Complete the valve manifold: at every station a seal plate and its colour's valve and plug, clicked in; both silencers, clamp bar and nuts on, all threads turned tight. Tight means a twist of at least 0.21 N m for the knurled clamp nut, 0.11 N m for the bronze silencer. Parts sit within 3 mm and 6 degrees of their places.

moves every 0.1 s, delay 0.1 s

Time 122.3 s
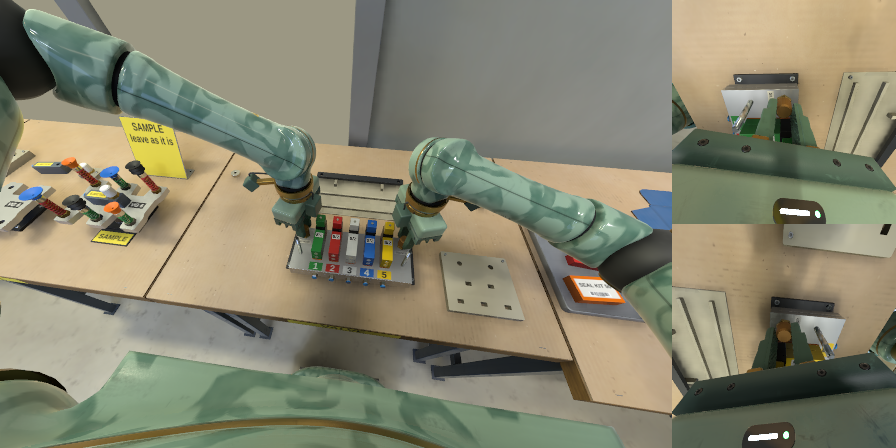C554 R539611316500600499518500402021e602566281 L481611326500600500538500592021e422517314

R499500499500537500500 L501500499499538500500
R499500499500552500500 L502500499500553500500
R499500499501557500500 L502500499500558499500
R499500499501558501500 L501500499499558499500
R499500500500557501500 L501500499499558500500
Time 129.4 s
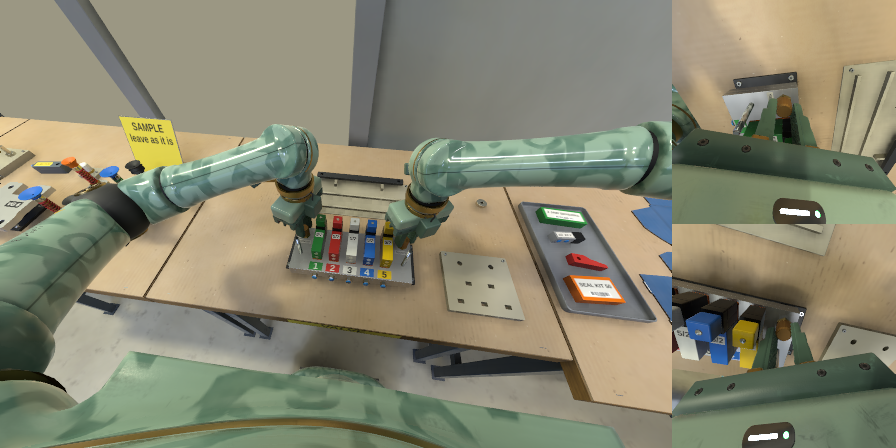C554 R539611316500600499595500531022e603534288 L481611325499600499547501588021e414569307

hold
R500500500500496500500
R500500500500491500500
R500500499500489500500
R500500499500489500500
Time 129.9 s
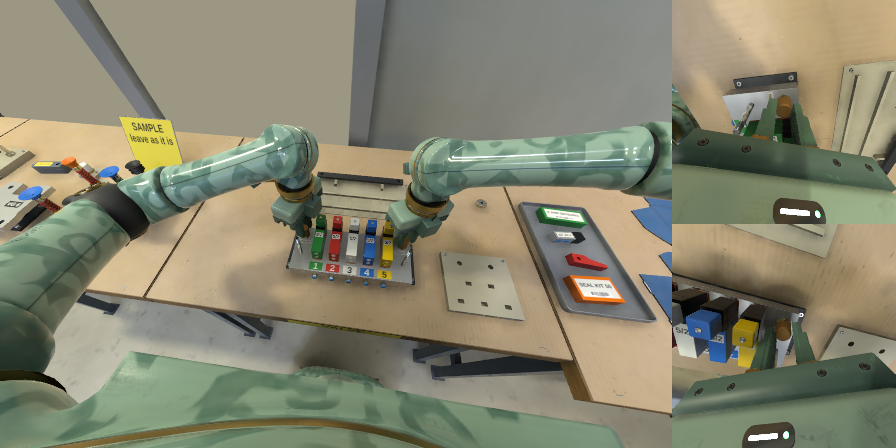C554 R539611316500600499592500538024e603534288 L481611325499600499547502588021e414569307

R501500500500493500500
R501500500
hold
hold
R500500500500500500505 L500500500501501499510
L500500500501501499508
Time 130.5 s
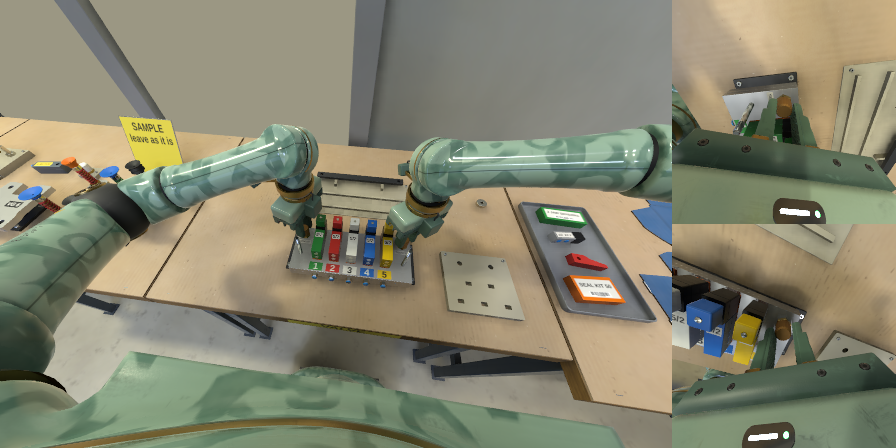C554 R539611316500600499589500545024e603535288 L481611325499600499548501588021e413569306

L500500499500500500500
L500499499
R500495499 L500495499
R500487499 L500486499
R500477499 L500476499500496500500
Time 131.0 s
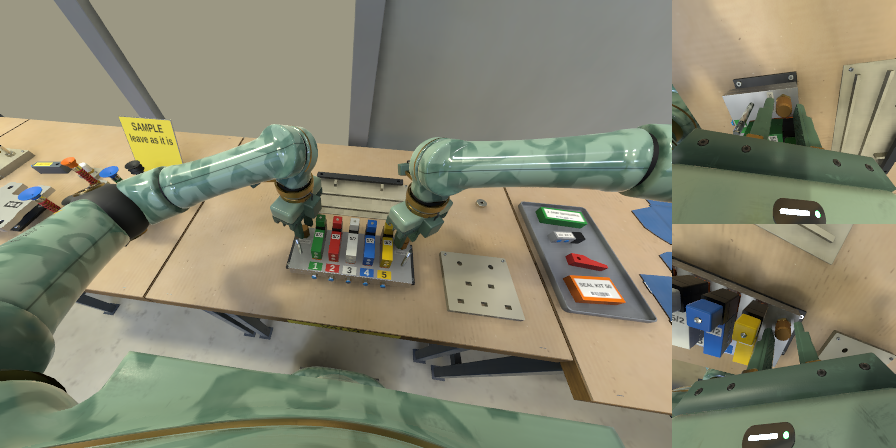C554 R539609316500600499589500546029e603533288 L481610325499600499548501588029e413567307

R500469499 L500469499500489500500
R500470499 L500470500500483500500
R499479499 L500479500500481500500
R499490500 L500489499499484500500e499490503
R500496500 L500495499499492500500
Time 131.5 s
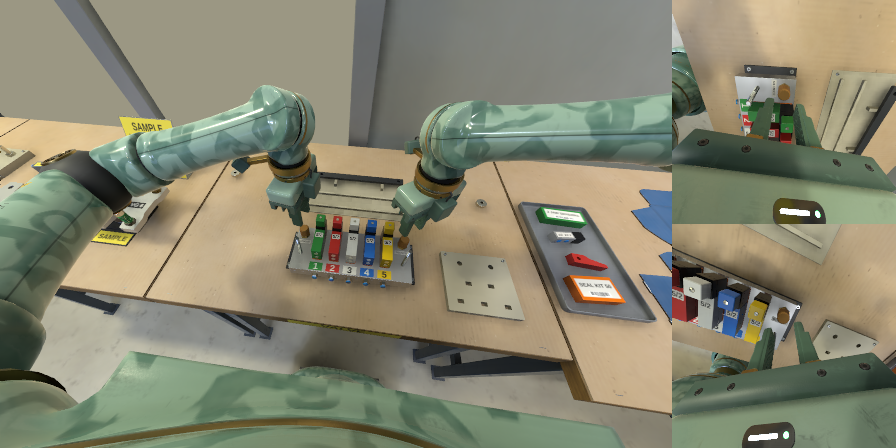C554 R539597316500600500589500546029e604525287 L481597325500600500525501597029e412556311

hold
hold
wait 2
R500499500
Re501502501 L500499499e499501502
Re501503501 Le499502505
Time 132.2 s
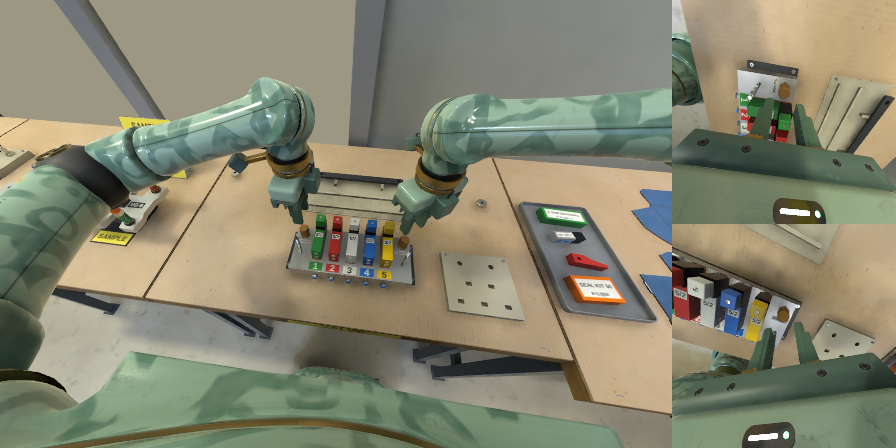C554 R539596316500600499589500546029e604525286 L481596325500600499521501598029e412555311

R499499499e502504502 L499499500e499502507
Re502504502 Le499502507
R500498499e502506502 Le499502508
Re503507502 Le499503509
Re502507503 L500499499e499503510
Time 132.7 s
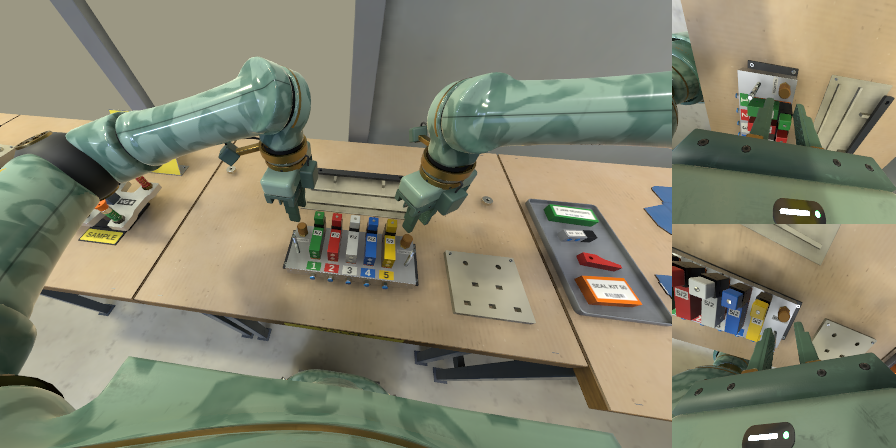C554 R539588312500600500589500545029e605520284 L480588322500600499521501598029e411549312

Re502507503 Le500503510
Re502507503 Le500503510
Re502508503 L500499499e500503510
Re502508503 Le500503509
Re501508503 Le500502508
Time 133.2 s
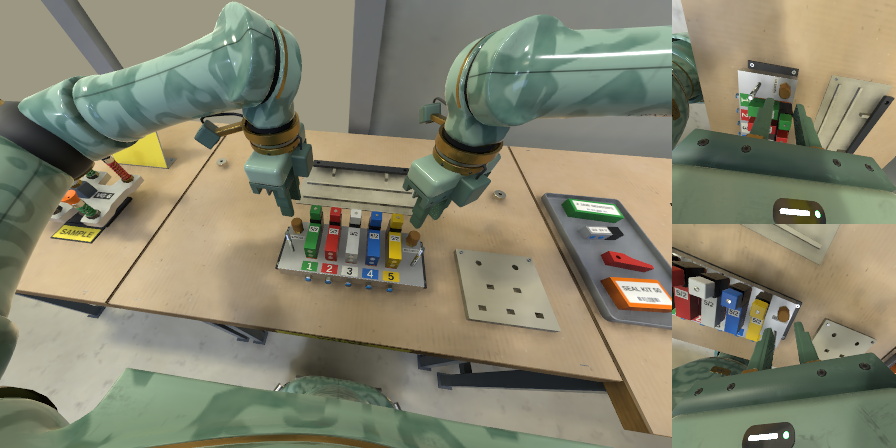C554 R538576306500600500589500546029e605513280 L480576316500600499521501598029e410539311

R499499499e501507502 Le500502507
R499500499e501507502 L500500499e500503507
Re501507502 Le501503506
Re501506502 L499501500e501503505
R500500499e501504501 Le500502504
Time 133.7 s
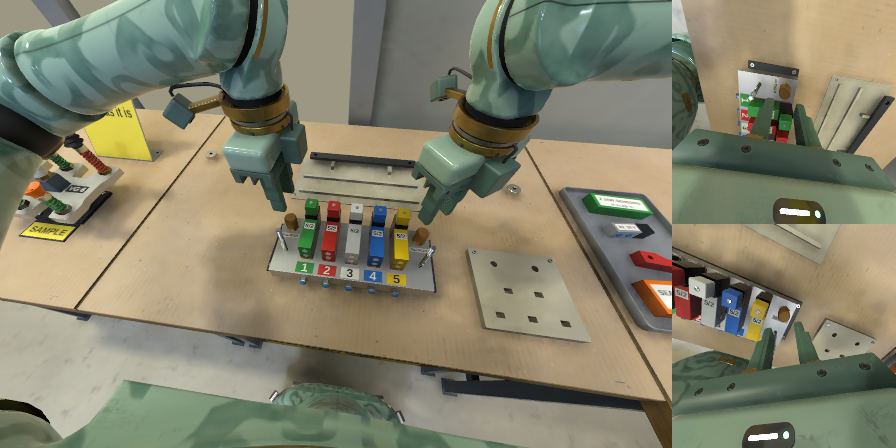C554 R537566301500600499589500546029e605506275 L479566311500600499521501598029e410531309

R500501499
L500500499
hold
hold
hold
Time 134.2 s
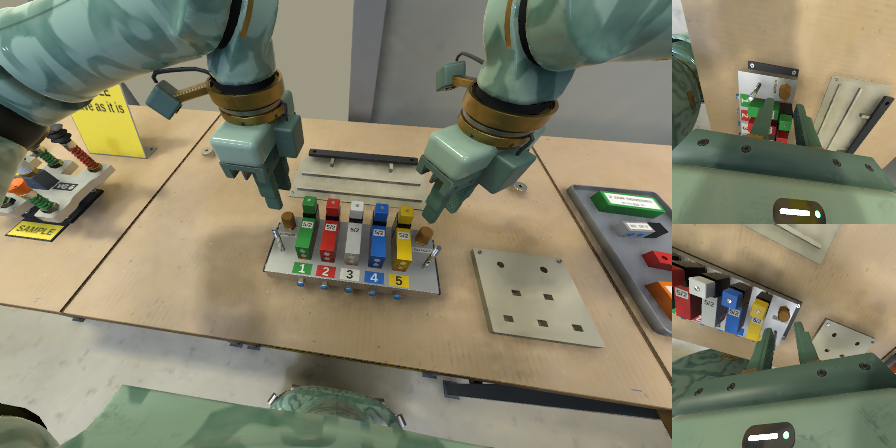C554 R537564300500600500589500545029e605504275 L479564310500600499521501598029e410528309

hold
hold
L503494505501491500500
L507490511501480500500
L512491517500468501500
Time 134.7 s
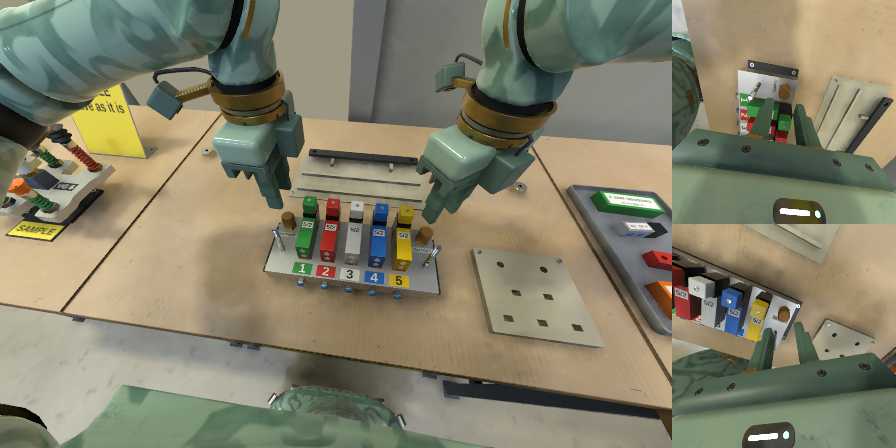C554 R537564300500600499589500545029e605505274 L480563311500600500512500599029e411526309

L516495523500458501505
L518499528500452500500
L518502529501449499500
L519504530501447500500
L519504529501448500500
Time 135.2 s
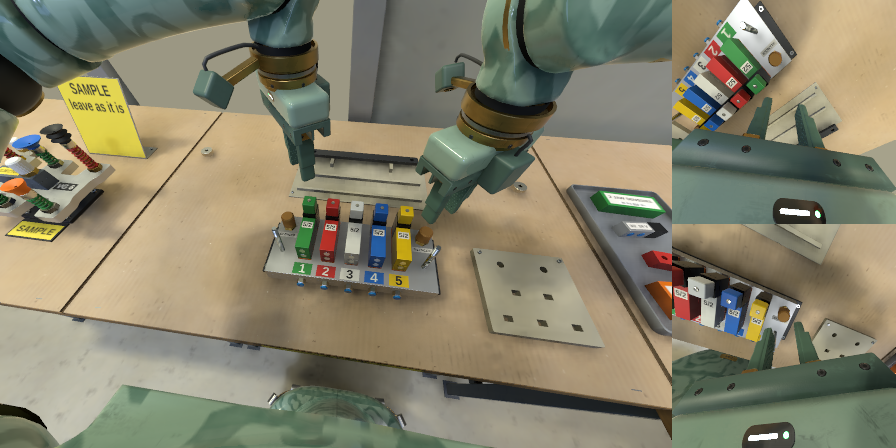C554 R537564300500600499589500545029e605505274 L488562325499600499435501576034e421517310

L519505529501448500500
L519507530501447500500
L519507530501447500500
L519508530501447500500
L519509530502448500500
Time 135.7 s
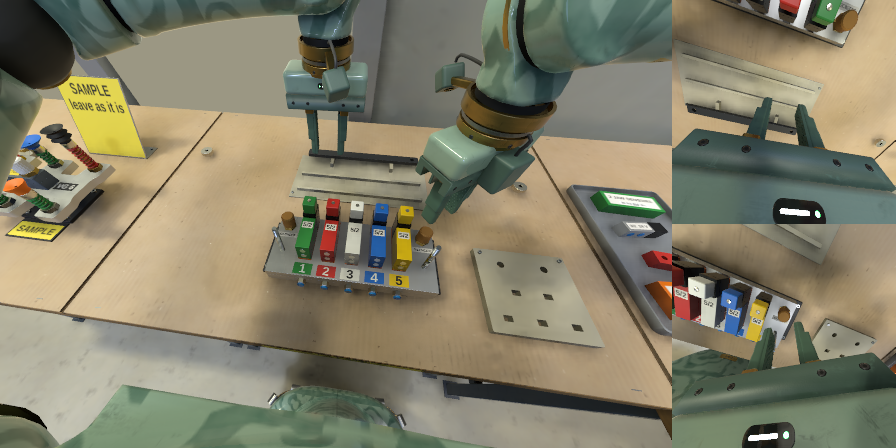C554 R537564300500600499589500545029e605505274 L499565341499600499401499489034e436512311

L519510530502448500500
L519511530501448500500
L520512529501448499500
L519513527501452499500e539521500
L516514524501458500500e537529498
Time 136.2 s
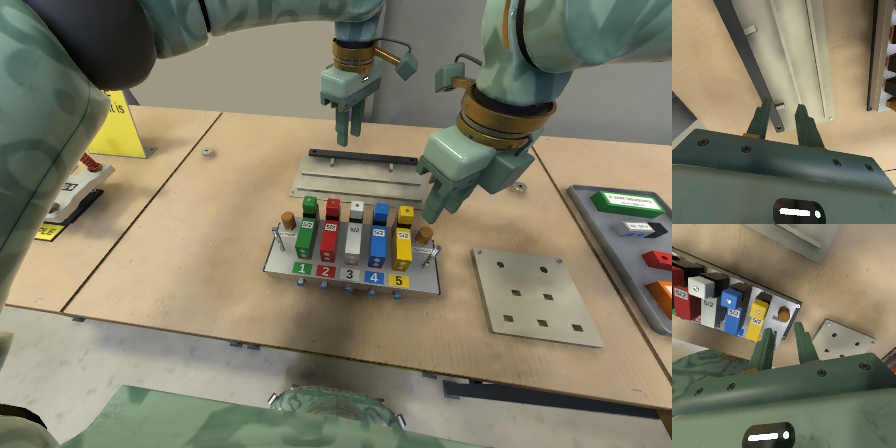C554 R537564300500600499589500545029e605505274 L509571357499600499451499413034e456516310

L510517515501472500500e526525500
L505516507501485500500
L502511502
L501506500
L500502500500500500500
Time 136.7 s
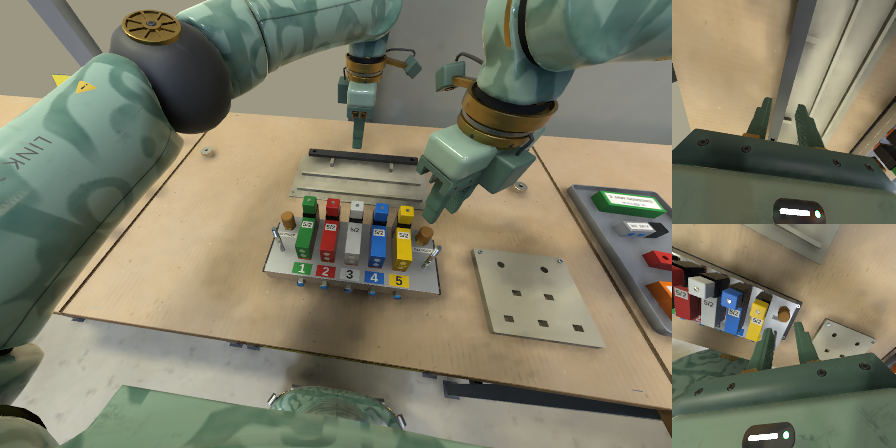C554 R537564300500600499589500545029e605504274 L512577362499600500486500401034e463524310

hold
L500500499
hold
L500501499
L499506500
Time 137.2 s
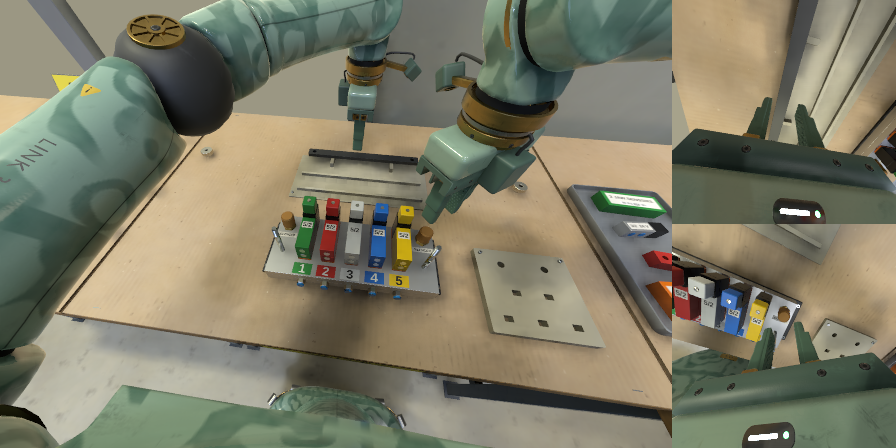C554 R537564300500600499589500545029e605504274 L512578362499600500486500401034e463524310

L499513500
L499518500
L499519500
L499515500
L500508500
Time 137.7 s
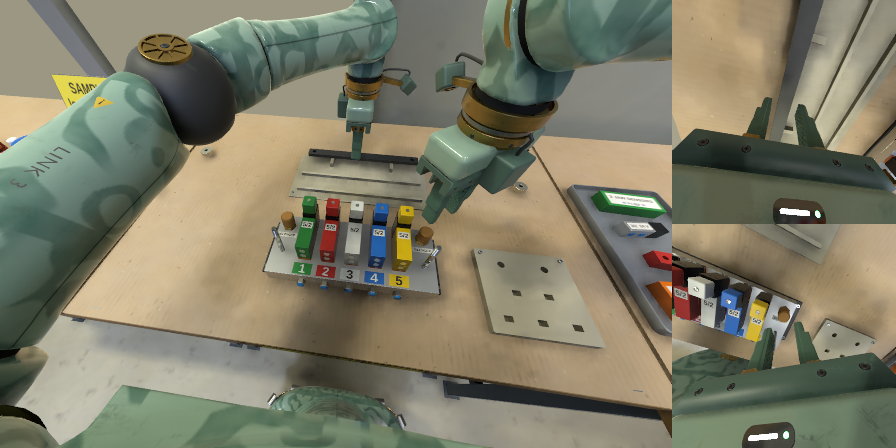C554 R537564300500600499589500545029e605504274 L512586363499600500486499401034e463528311

L500503499
hold
hold
L500499500500500499466
hold
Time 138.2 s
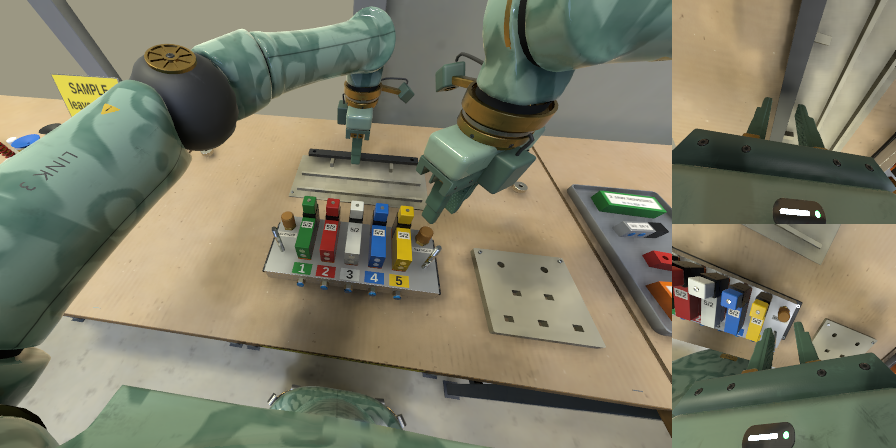C554 R537564300500600499589500545029e605504274 L512588363499600500486500401034e462529311

hold
hold
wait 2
R508495504500491500500 L499491493
R517492509500481500500 L498482485
R528494515500471500500 L497475473
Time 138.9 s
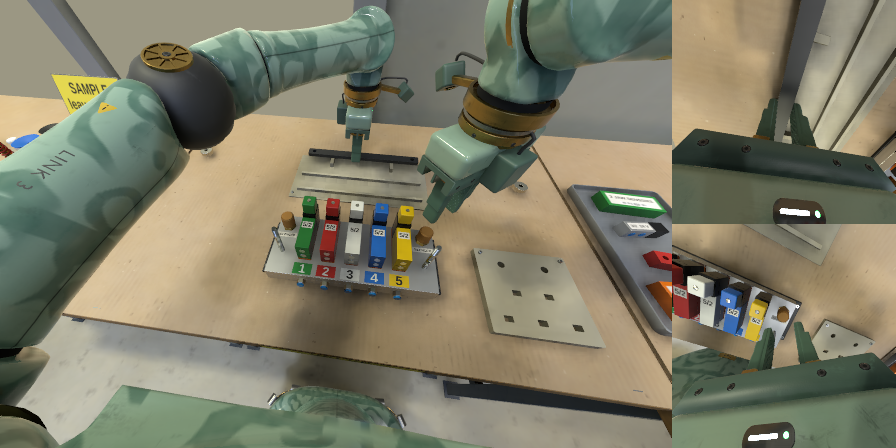C554 R540562302500600499582500557029e607506273 L512584360500600500486500401019e458526312

R536498521501462500513 L495472462e468469501
R540501523501457500500 L494472456e469468498
R541503523500456499500 L493473453e473469495
R540505524500457499500 L493474452
R540506524501457499500 L493474451
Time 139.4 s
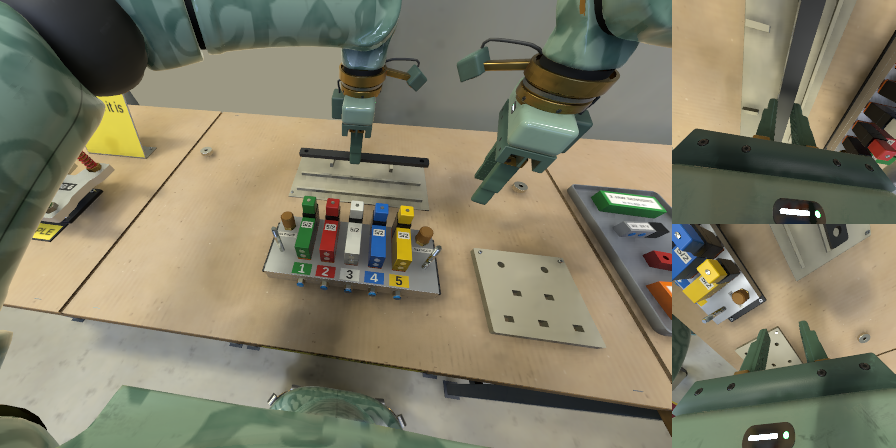C554 R558563313500600499528501596042e617520269 L509572341500600501486501401019e442510310

R541507524501456499500 L493475451
R541507523501456499500 L493476450499500501500
R540508524501457499500 L494478450
R540510524501457499500 L494479449
R540511523501457499500e498527504 L493482448
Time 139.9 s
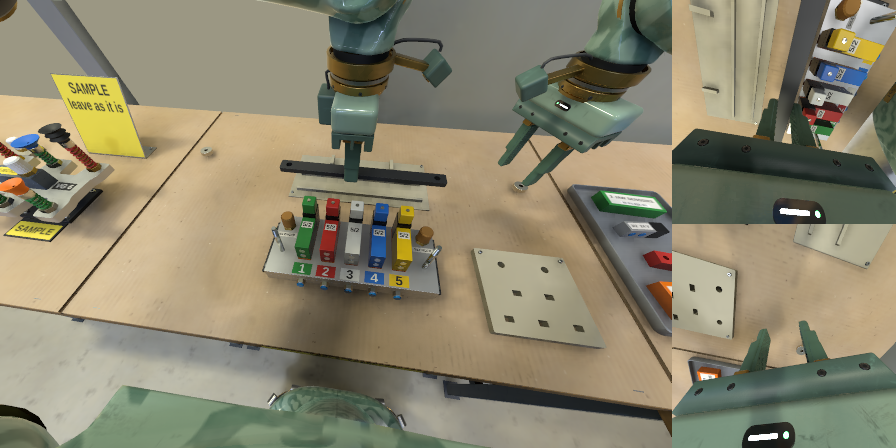C554 R580567326500600499450500587042e620532268 L506560315500600500486500401019e434496304

R539512523501458499500e496524505 L493487450
R537514522500460499500e495518505 L494500458
R533516520501464499500 L496514470
R521517513501477499500 L498519484
R510516507501489500500 L500518494
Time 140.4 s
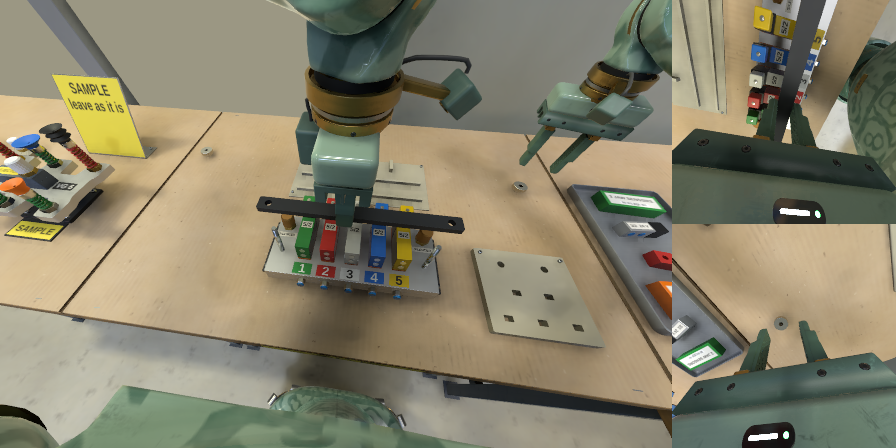C554 R599574337500600499406500533042e617543270 L503560294500600500486500401019e432492301

R503510502501496500500 L500511498
R500505500 L500505499
hold
hold
hold
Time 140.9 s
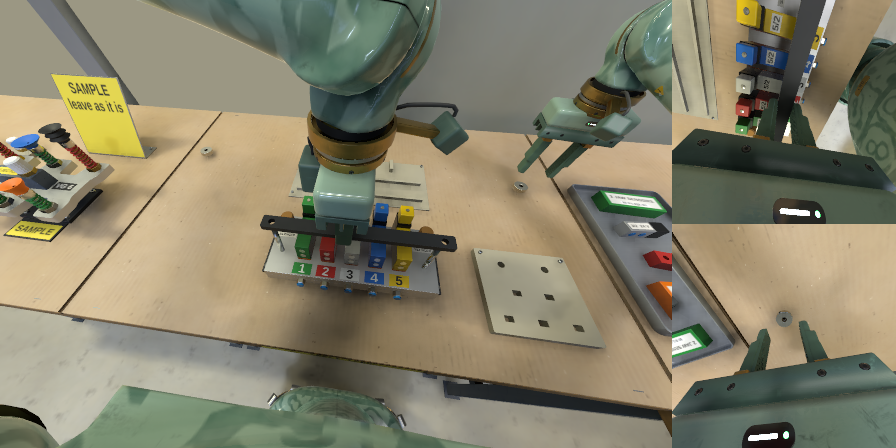C554 R601579338500600500404500528042e617546270 L503564294500600500486500401019e433494302

R499508500 L499502500
R499517501500499499500 L499505500
R499523501 L499506500
R500523500 L499505499
R500515499 L500503499
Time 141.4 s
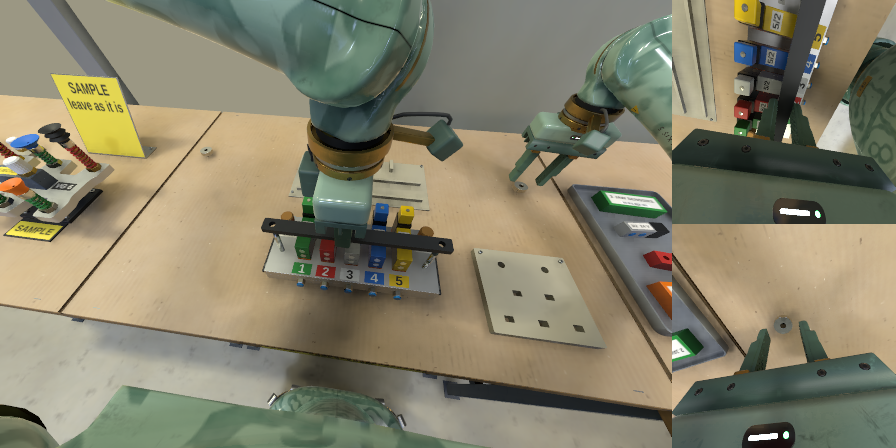C554 R600587338500600500404500527042e616551270 L502567294500600500486499401019e433495303

hold
hold
hold
R500502499 L500504499
R500505499500500500460 L500509499
R500504500500500500460 L500510499
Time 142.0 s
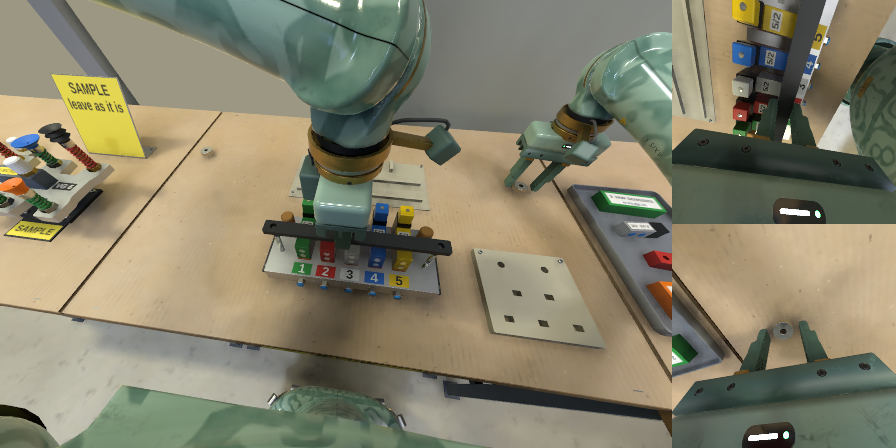C554 R600590338500600500404500527042e616553269 L503568294500600500486500401019e434497304

R500501500500500500460 L499509499
L499507500
L500506500
hold
R500499499500500500463
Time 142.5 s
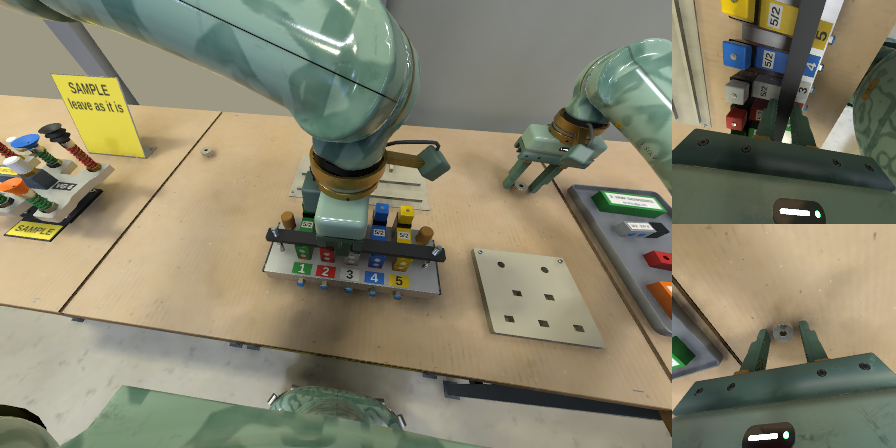C554 R601590338500600500404500527027e616553269 L503573294500600500486500401019e434499305

hold
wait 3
L500500499500500500510
L500500499500500500509
hold
hold
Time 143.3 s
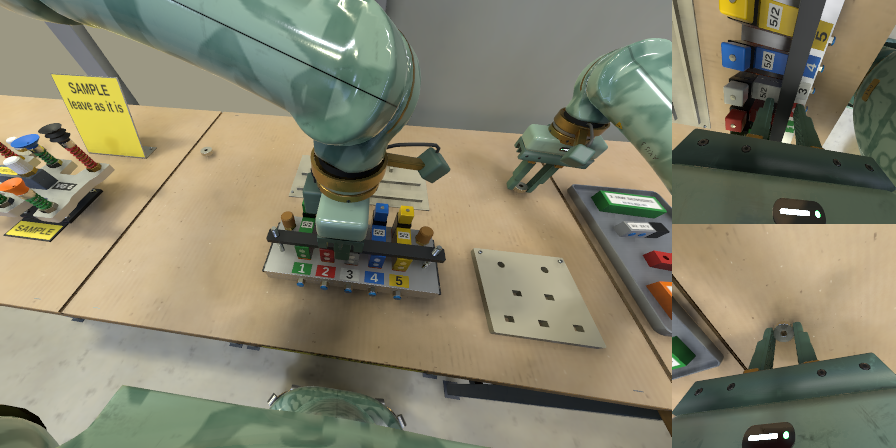C554 R601590338500600500404500527026e616553269 L503573294500600500486500401028e434499305

R498494498500499500500 L499494499
R495485496500496500500 L499483499
R490479492500489500500 L494475505501497500500
R481477486500480500500 L484472514501492500500
R475478481499474500500 L474477522500486500500
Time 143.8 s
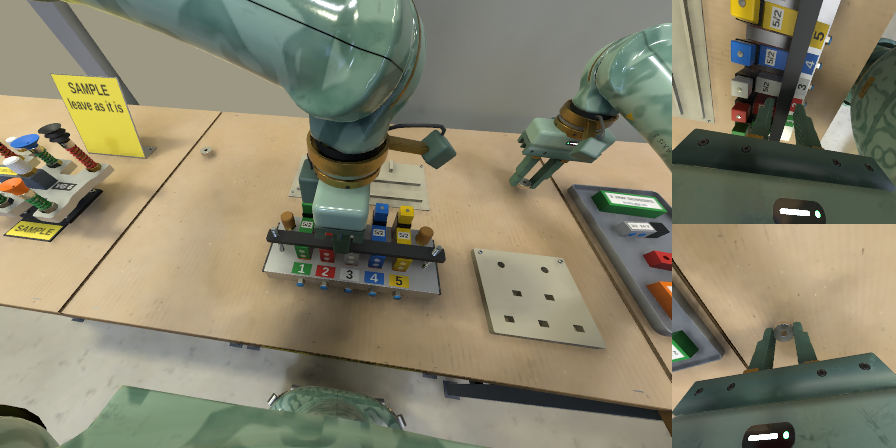C554 R597584336500600500401500516026e618549269 L501566295500600500489500401028e429494302

R473479479499472500500e506485496 L467485529500482500500e466494488
R472481478499471501500e507482496 L463492533500480500514e465498489
R472482478499470501500e505481497 L462495533500480500500
R472482478499470500500e504480497 L462498534500480500500
R471483478500470500500e501483500 L462499534500480501500
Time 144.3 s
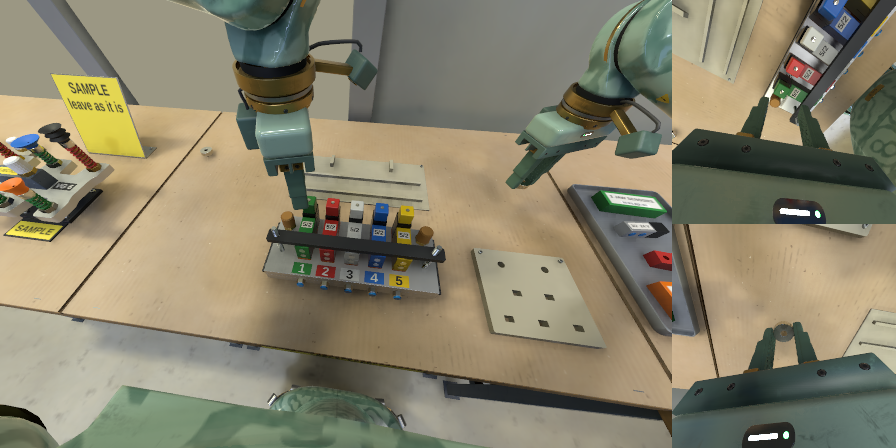C554 R583574325501600500407501463026e620540267 L483560312501600499523499403042e411494297

R471484477499470501500e500484501 L462501534501480501500
R471484477499469501500e499482502 L462502535501479501500
R471484478499469501500e498483503 L462503534501480500500
R470485477500468500500e495482505 L462503534500480500500
R470485477500468500500e494484506 L462504534500480501500
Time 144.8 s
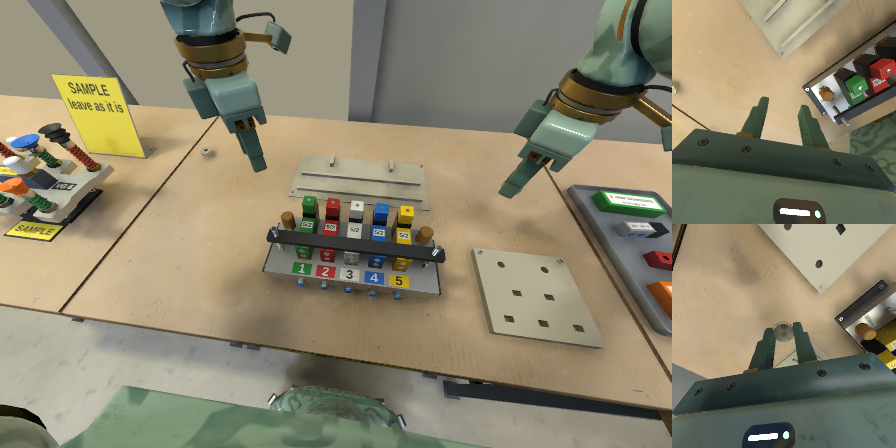C554 R568566313500600500441500419026e620532268 L463561330501600499557499418042e400498293

R470485477499469500500e492488509 L462504534501480501500e489512500
R471486477499469501500e489492511 L463506533501480500500e489517502
R470487477499468501500 L462507534501480500500e493515504
R470487477500468500500 L463508534500480501500
R470488477500468500500 L463508534500480501500e500514507
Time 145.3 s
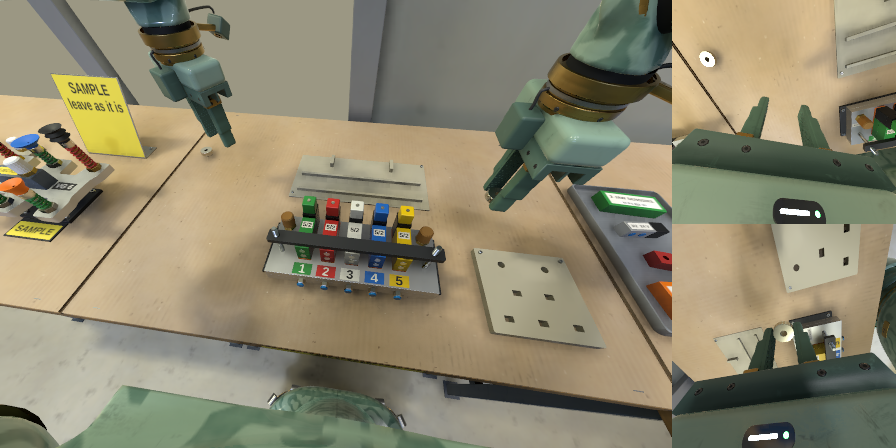C554 R552559301500600500495500400026e614527274 L442564349501600499583499444042e396505295

R470490477499468500500 L464510534501480500500e500518509
R469491476499468500500e480492516 L464513534501480500500
R472497478499471500500e482494514 L466515531501482501500
R478508482500476501500 L471518528501484501500e509517512
R485516488500484501500 L479520522501488501500e505522509
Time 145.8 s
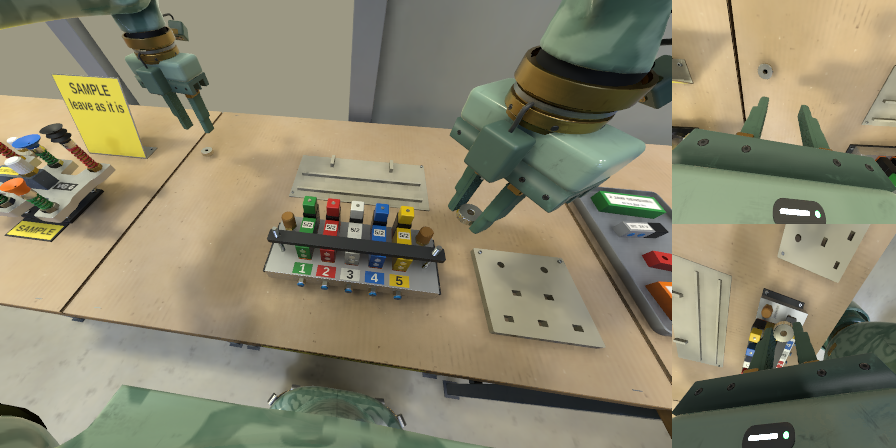C554 R537556290501600500550499413026e604525282 L423571366500600499597500477042e398514300

R493518495 L490519512501493500500e502516506
R498515498499499500500 L497514504
R501509499500500500500 L500508500
R501503500
hold
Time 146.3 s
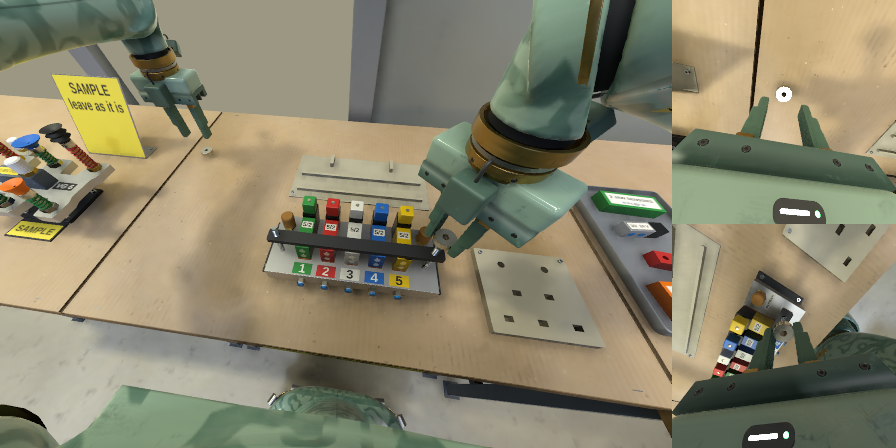C554 R534563288500600500558500419026e603531284 L419579371500600499599500486042e399519302

hold
hold
R501503499 L501508501
R501506499 L500517501
R501507499 L500524501
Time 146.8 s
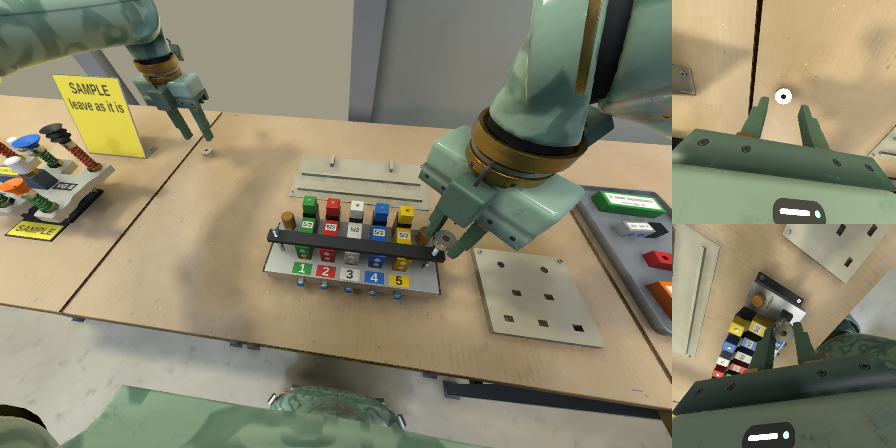C554 R535564288500600500558500419026e603532284 L419583371500600499599500485042e399521302

R500506499 L500524500
L500515499
R500501499
hold
hold
R500503500 L500502500
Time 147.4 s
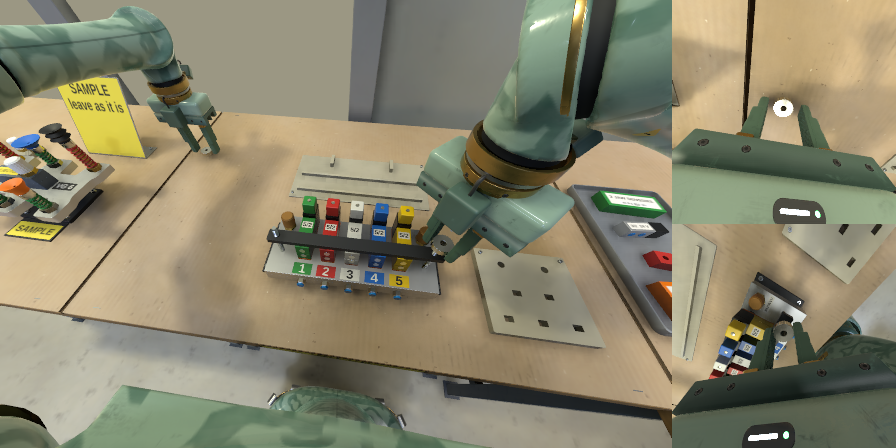C554 R535566288500600500558500419026e603534284 L419589371500600500599500485042e399524303

R500506500 L500505500500500500460
R500507499 L500504499500500501460
R500505499 L500501499500500501462
L500500499500500500500
hold
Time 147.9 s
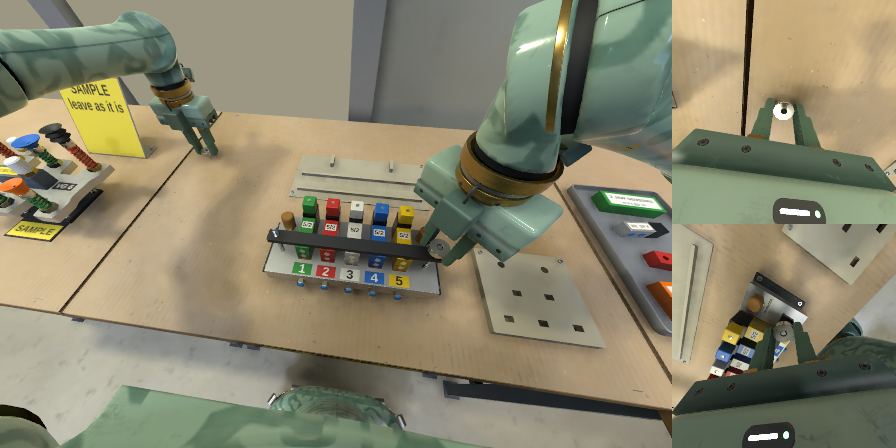C554 R534569288500600500558500419026e603537284 L419591371499600499599501485027e399525303

hold
hold
hold
L502490497500499500500
L505480492500498500500
L514474482500494500500
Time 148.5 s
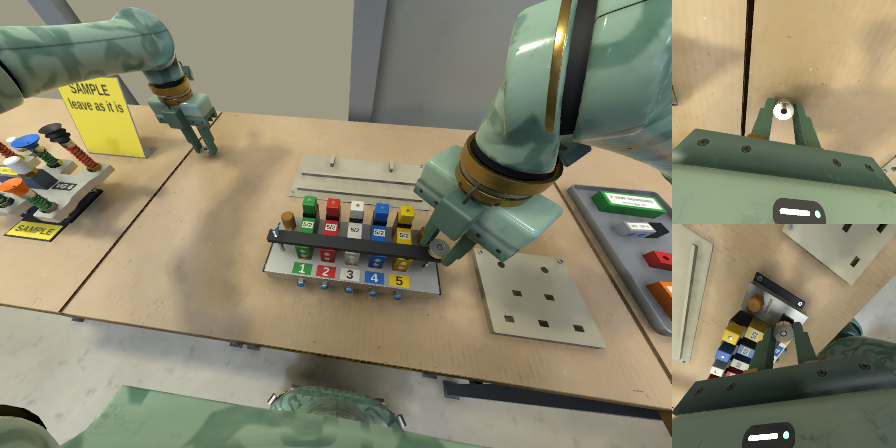C554 R535569288500600500558500419026e603536283 L420587370500600500599500487027e398523302

L522473472500490500500
L528473465500488500500
Re500500500 L530475461499486500500e491475485
L531477460499485500500e494475485
L532477459499485499500e497476487
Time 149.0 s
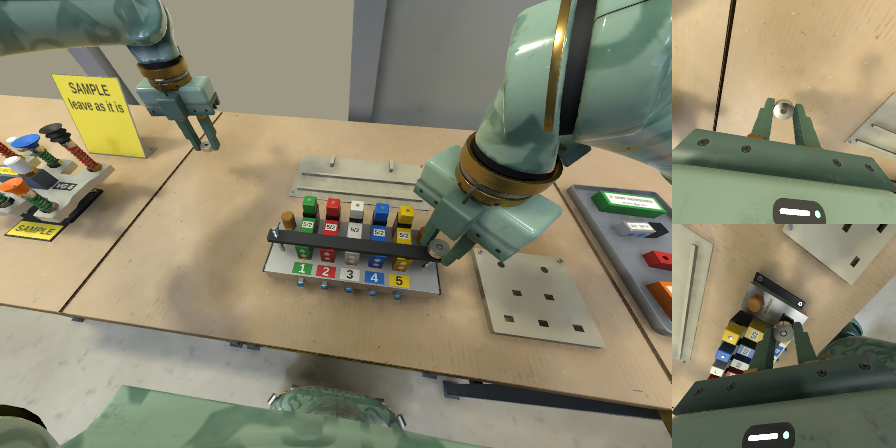C554 R534569288500600500558500419026e603536283 L434574352499600500600501509027e392511294

L533478459499486499500e498483490
L533480459499486500500e500485492
L533481459499485500500e503485494
L533480458499485500500e505486496
L533482458500485500500
